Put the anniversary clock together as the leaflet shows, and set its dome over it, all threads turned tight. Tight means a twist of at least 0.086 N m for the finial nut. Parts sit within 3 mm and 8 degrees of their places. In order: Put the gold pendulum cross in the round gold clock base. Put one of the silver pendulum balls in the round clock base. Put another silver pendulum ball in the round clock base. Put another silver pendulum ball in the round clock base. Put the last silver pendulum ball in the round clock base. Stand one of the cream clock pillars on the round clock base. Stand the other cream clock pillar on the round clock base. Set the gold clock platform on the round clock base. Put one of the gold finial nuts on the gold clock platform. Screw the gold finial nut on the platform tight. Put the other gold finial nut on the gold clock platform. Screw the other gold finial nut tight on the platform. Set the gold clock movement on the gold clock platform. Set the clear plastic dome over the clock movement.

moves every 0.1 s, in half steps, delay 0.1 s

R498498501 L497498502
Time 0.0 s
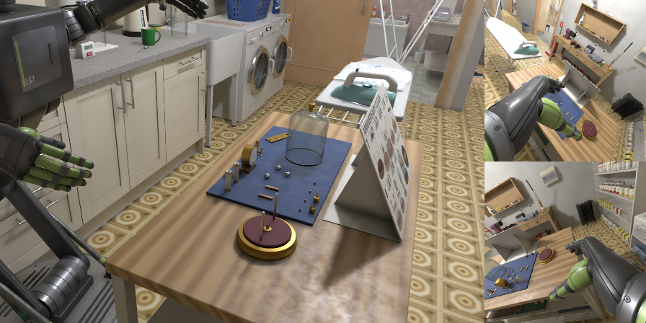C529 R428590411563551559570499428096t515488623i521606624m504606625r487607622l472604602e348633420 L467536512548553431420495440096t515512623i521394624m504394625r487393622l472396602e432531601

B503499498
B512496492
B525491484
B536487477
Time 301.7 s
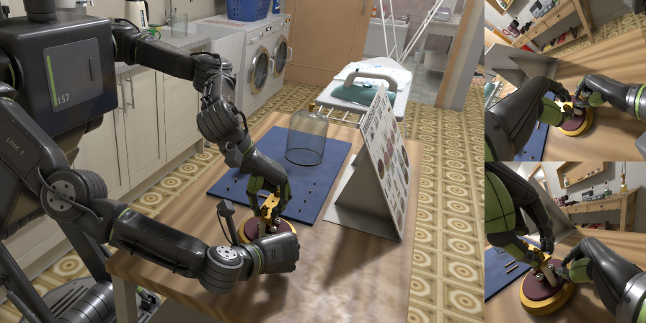C529 R529640419510554584598479502000t520536626i516557626m506544575r490540566l479539559e432603398 L520623420500600499401500486021t516470625i524438625m507431627r490457556l478458551e486572495

Lm499512495
Lm498513495
Lm498514494
Rt480492499 Lt499499500i500504501m499506498r500503510l501503509
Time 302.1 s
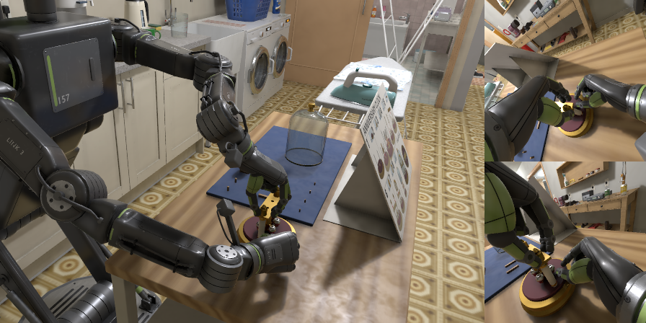C529 R529640420510554584598479502000t520536625i516557626m506544575r490540566l479539559e432603398 L520623421500600499401500486021t516471625i524438625m507432627r490457556l478458551e486571494

L495500503502498503500m500504498
Rt479493498 Li499505500
Li499507500
Rt479493498 L498500504501500502500i500507500m499504499
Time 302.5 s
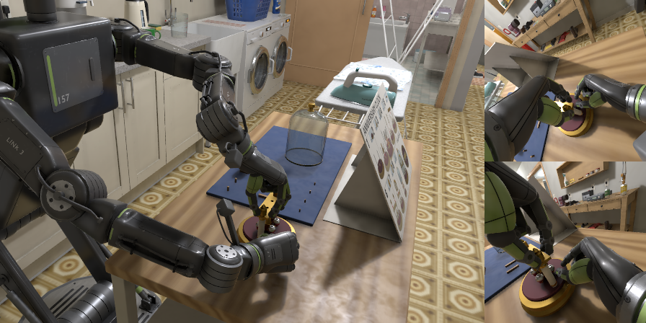C529 R529640420510554584598479502000t520536625i516557626m506544575r490540566l479539559e432603398 L520623421500600499401500485018t516470625i524442626m507432627r490460566l479461560e486571494

Rt479494499 Li500506500
Lt500496499i500502499m499505498
Rt479495499 Lt500491498i499502498m499507497r500499498l500500498
Lt500487496i499504497m499509496r500500497l501500497
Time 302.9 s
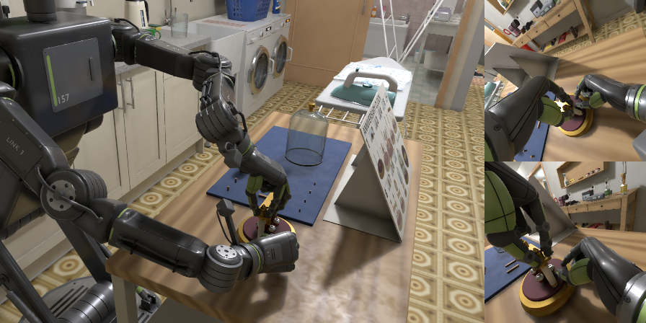C529 R529640420510554584598479502000t520536625i516557626m506544575r490540566l479539559e432603399 L520623421500600499401500485015t516470625i524447626m507431627r490460566l479461560e486571494

Rt479495499 L499500503501502502500i499503498r500500497
Rt479496499 L499500503501520502500r500500497l501499497
L498500504502544503500m499510497r500500497
L499498505502568503500l500500498
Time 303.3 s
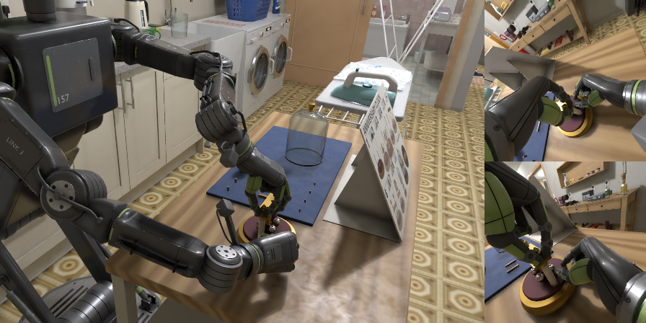C529 R529640420510554584598479502000t520537624i516557626m506544575r490540566l479539559e432603399 L520623420500600500400500496010t516466624i523450624m507432626r490460562l479461556e487571496

L500498507501582502500i499502499r500500497l500500498e529498573
Rt478495498 L500498507501590502500
L501498509501594502500i499503499m500505498r500499497l500499498
L502498508501592502500t496494498l500499498
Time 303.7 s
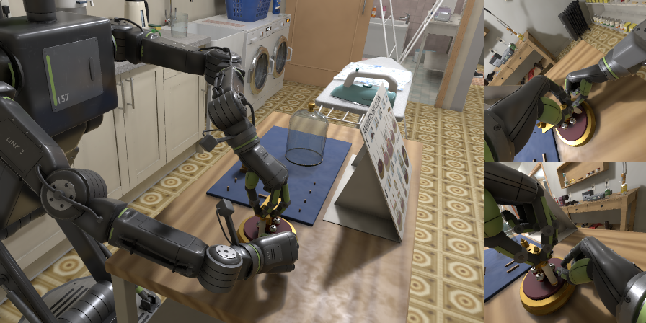C529 R529640420510554584598479502000t520538624i516557626m506544575r490540566l479539559e432603399 L519623421499600501416499555006t519463623i523449624m506435626r490460559l479460554e493572509

Rt478495499 L501498506501590502500e508500537
Rt478495499 L501498506501586502500t497494498i500503499m500507497r500499498l500499498
L501498506500584500500
Rt477494499 L501500506500582500500
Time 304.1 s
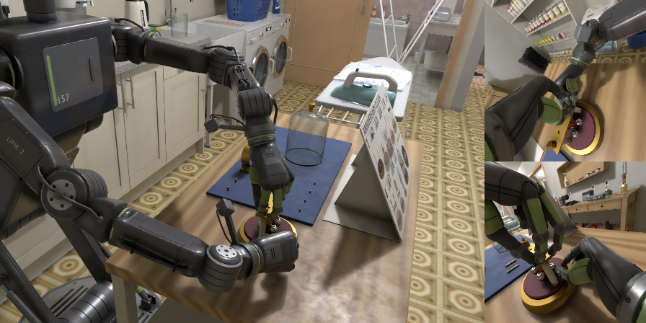C529 R529640420510554584598479502000t519538624i516557626m506544575r490540566l479539559e432603399 L519623422500600502467498594006t519463623i523449624m506433626r490459557l478459551e494572517

L501498506501582502500i499502499r499499499l500499500
L501498506499582503500
Rt477492499 L503498505499578503500r499498500
L500498504501566502500i499506498m500503499r500499500
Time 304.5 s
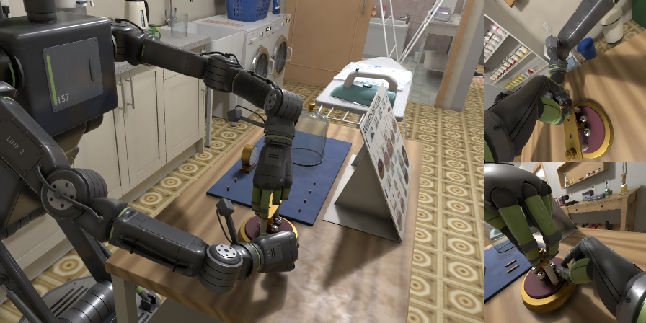C529 R529640420510554584598479502000t519540624i516557626m506544575r490540566l479539559e432603399 L519623422500600501527499596003t519460622i523446625m506438624r490458556l478458551e492576511

Rt478491499 L500498504500540500500t497497499m500502500
L500498504i499507498m500502500
Rt478490499
Rt478489499 Lt498497499
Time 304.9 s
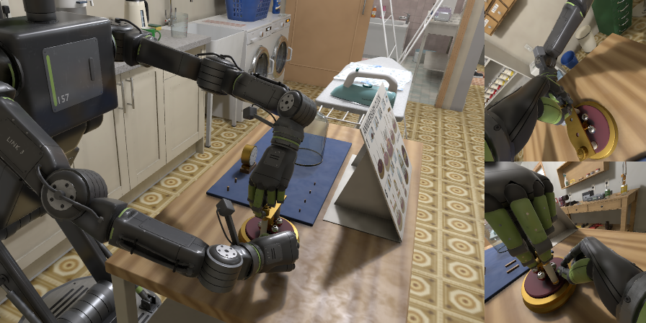C529 R529640420510554584598479502000t518540624i516557626m506544575r490540566l479539559e432603399 L518623423501600502549498587001t518459622i524448625m506440624r490457556l478458551e489574501

Rt478488499 L501498502498500501500t499496499m500503499
R492518495 L500492500t499498500i499503499m500503499
R492512495t478487500 L500482500t499504501i500495500m500499500r500501502l500501501
R491508496 L500474500t498512502i500486501m500495500r500502507l501501504
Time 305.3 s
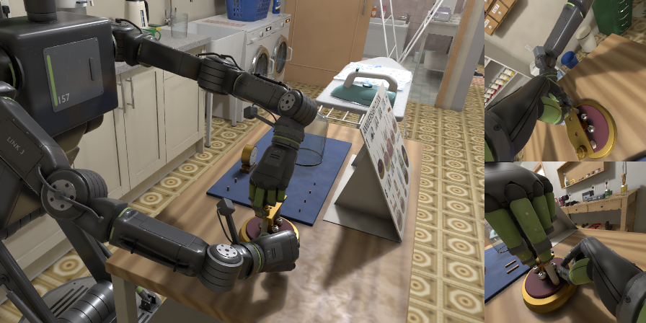C529 R529640420510554584598479502000t517539623i516557626m506544575r490540566l479539559e432603399 L519622423500600501549499587000t517459622i523449625m506438625r490457556l478458551e489574501

R491504496t480487500 L500470500500496500500t498515502i501485501m500494500r500502508l501502505e503482505
R491506496 L498476501500492500500i500487501m501494501l500501504e506486510
Rt485489500 L498488501500488500500m501497501r500501504e505496516
Rt487490500 L496496500498486501500m500499500r500500502l500500502e507500517
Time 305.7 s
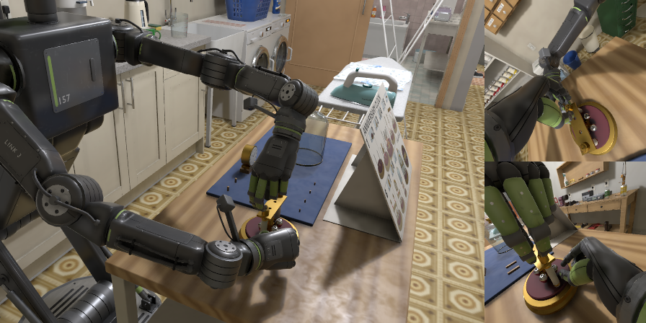C529 R529638420510555583598479502000t510536624i516557626m506544575r490540566l479539559e430605397 L519617423501600501545499589026t515473624i524434626m506432625r490459564l478460556e490572503

Rt489491500 L498500501498484501500r500500502
L498498501500484500500r500500501
Rt490492501 L498498501500484500500l500500501
Rt491492501 L497498499497486499500
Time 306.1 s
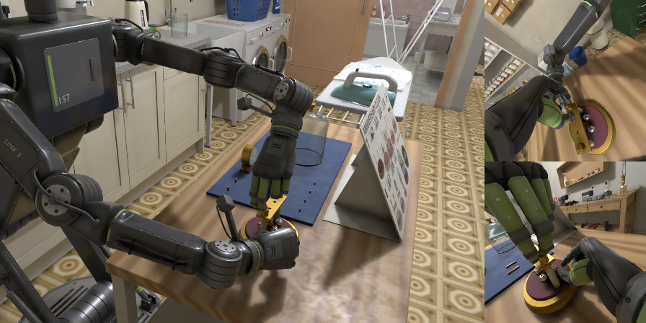C529 R529638420510555583598479502000t511536624i516557626m506544575r490540566l479539559e430604397 L519617423500600501534499594028t515475624i523432626m506432625r490460566l478460558e492572508

Rt492492501 L498498501499486498500
Rt493492500 L498498501500486500500
L498498501500484500500l501501501
Rt493493501 L498498501500484500500
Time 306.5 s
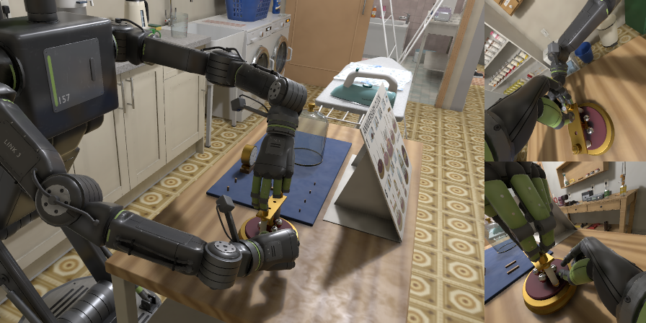C529 R529639420510555583598479502000t512536624i516557626m506544575r490540566l479539559e430604397 L519617423500600501524499597028t515475624i523432626m506432625r490460566l478460558e493572511

Rt493493501 L498498501500486500500
Rt494494501 L498496501498486501500
L499498503498484501500
Rt495494501 L499498503499484498500
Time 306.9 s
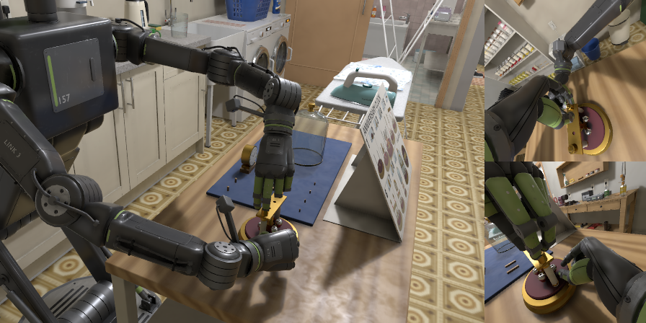C529 R529639419510555583598480502000t513537625i516557626m506544575r490540566l479539559e430604397 L519617423500600500512500599028t515475624i523432626m506432625r490460566l479461559e494572514

L498498501499486498500
L498496501500486500500
Rt495494501 L498498501500484500500
L498498501500484500500
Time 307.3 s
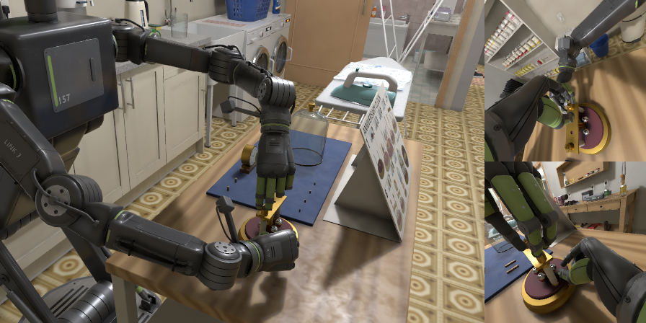C529 R529639419510555583598480502000t514537625i516557626m506544575r490540566l479539559e430604397 L519617423500600500501500600028t515475624i523432626m506432625r490460566l479461559e494572517

Rt495495500 L498498501500486500500
R495506503 L499498503500486500500
L498498501500484500500
Rt495495501 L498498501499484498500
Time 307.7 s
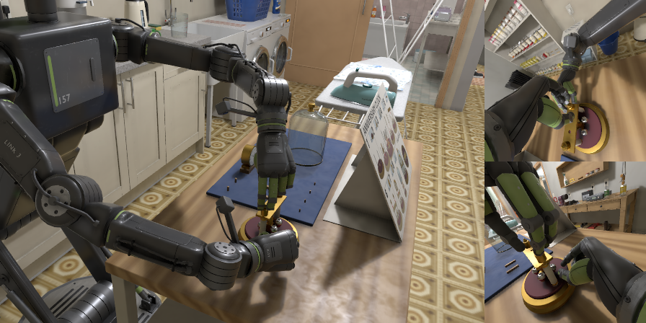C529 R529639419510555583598480502000t515536624i516557626m506544575r490540566l479539559e430605397 L519617423500600501489499599028t515475624i523432626m506432625r490460566l479461559e495571518

Rt495496501 L498496501499486498500
L499496503498486501500
L498498501498484501500e501492502
L498498501500484500500
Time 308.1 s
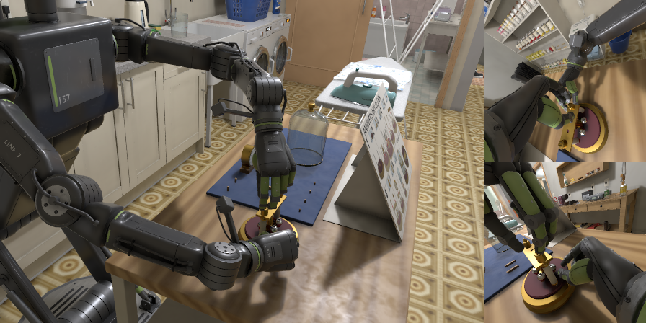C529 R529639419510555583598480502000t515537624i516557626m506544575r490540566l479539559e430605397 L519617423500600500478500597028t515475624i523432626m506432625r490460566l479461559e495570520

Rt496496501 L498498501500486500500
L498500501500486500500
Rt496497500 L498498501499484498500
L497496502499484498500
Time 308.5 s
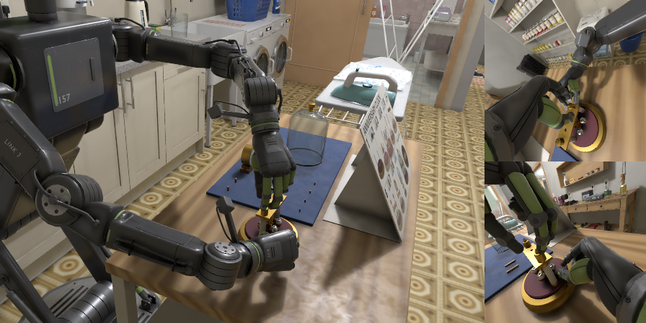C529 R529639419510555583598480502000t516537625i516557626m506544575r490540566l479539559e430604397 L519617423500600500467500594028t515475624i523432626m506432625r490460566l479461559e495568520

L499496503500484500500
L499498503500486500500
L498498501500486500500
Rt495497501 L498498501500484500500
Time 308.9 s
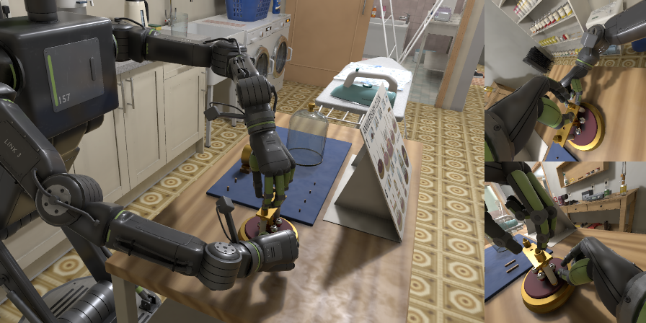C529 R529639420510555583598480502000t516537624i516557626m506544575r490540566l479539559e430604397 L519617423500600500456501590028t515475624i523432626m506432625r490460566l479461559e495567520

L497496499500484500500
Rt495498501 L498498501500486500500
L498498501500486500500e499492498
L498498501500486500500
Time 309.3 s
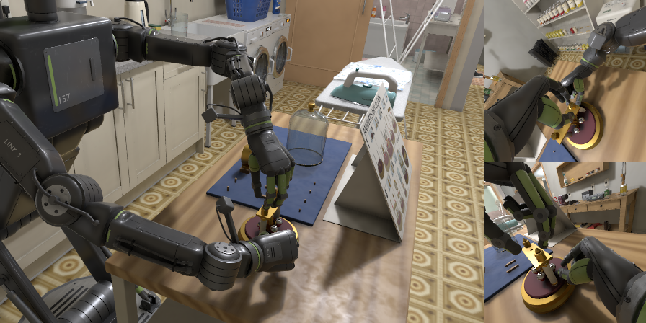C529 R529639420510555583598480502000t516537625i516557626m506544575r490540566l479539559e430604397 L519617423500600500446500584028t515475624i523432626m506432625r490460566l479461559e495567520

L498496501500484500500
Rt495497500 L498496501499484498500
L497498502499486498500
L497500502500486500500
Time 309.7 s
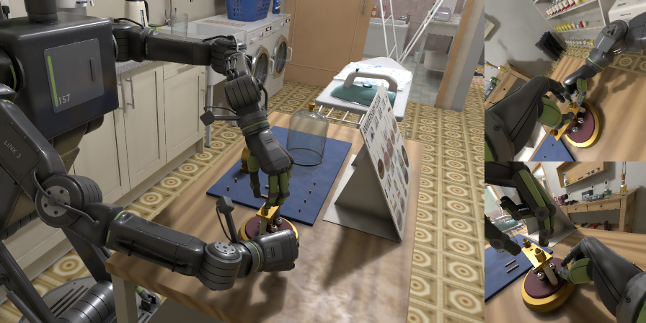C529 R529639420510555583598480502000t516538625i516557626m506544575r490540566l479539559e429605397 L519616423501600499436501577028t515475624i523432626m506432625r490460566l479461559e495565519

L498498501500486500500
L498498501500490500500
L498498501500494500500
hold
